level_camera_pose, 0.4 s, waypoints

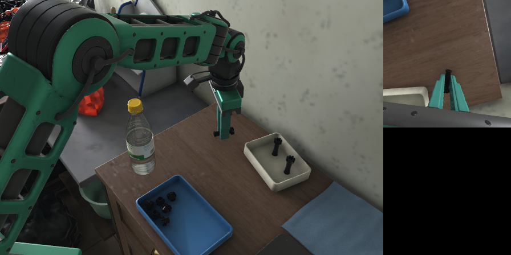R 87 685 686, 5 100 1, -21 0 98, 13. Camera 720, 0 70 72, 100 0 0
R522671421505600501479500598013

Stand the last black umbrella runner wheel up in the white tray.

R516671419505600500509500600000
